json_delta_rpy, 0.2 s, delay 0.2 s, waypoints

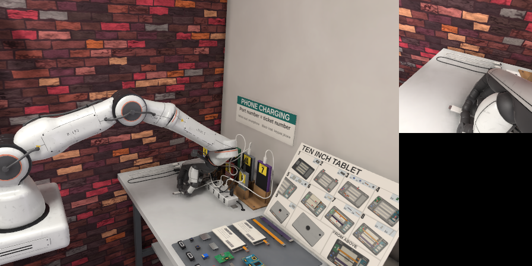R 643 111 -2, -42 0 -91, 6 100 -3, 0, tips 24 56 155, 26 75 157, 9 61 96, -14 57 86, -30 57 77. Base. Camera 134 -944 662, 46 83 -32, 88 -48 3

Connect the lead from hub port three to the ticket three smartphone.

{"arm": {"position": {"x": 0.0, "y": 0.0, "z": 20.0}, "rotation": {"roll": 0.2, "pitch": 0.0, "yaw": -0.2}, "thumb": {"thumb_x": 0.9, "thumb_y": 9.0, "thumb_z": -4.0}, "index": {"index_x": 1.0, "index_y": -8.0, "index_z": -4.0}, "middle": {"middle_x": 0.0, "middle_y": 1.2, "middle_z": -5.6}, "ring": {"ring_x": 0.1, "ring_y": 1.4, "ring_z": -5.3}, "little": {"little_x": -0.3, "little_y": 1.5, "little_z": -4.1}}, "base": {"forward": 0.2, "left": -0.3, "turn_left": 0.0}}
